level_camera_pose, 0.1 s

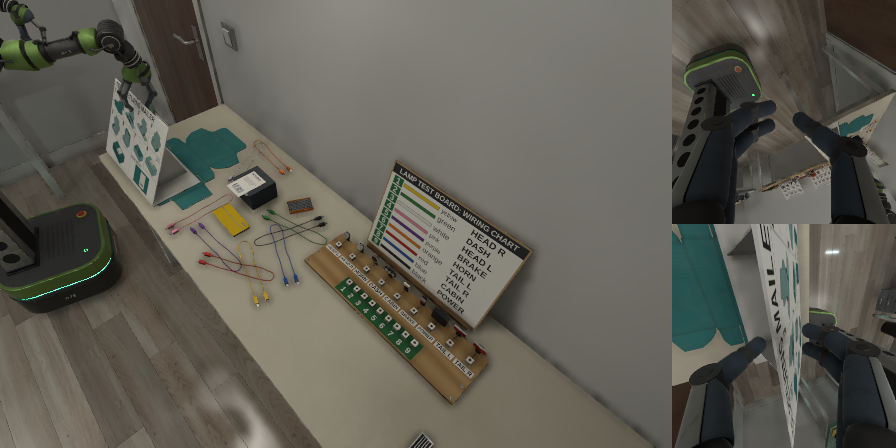R -682 765 1190, -24 95 -21, -71 -32 -63, 39, tips 0 -29 145, 12 28 147, -12 28 147. L -1309 800 1728, 36 88 -32, 93 -32 17, 18, tips 0 18 146, 12 -17 146, -12 -17 146. Base. Camera 1023, 1 76 65, 100 -1 0
R329691547476595479429468437039t500500500i500500500m500500500 L173700682536588468593468517018t500500500i500500500m500500500 B500500500

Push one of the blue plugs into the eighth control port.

R332683549476595479429468437040 L173700682536588468593468517019
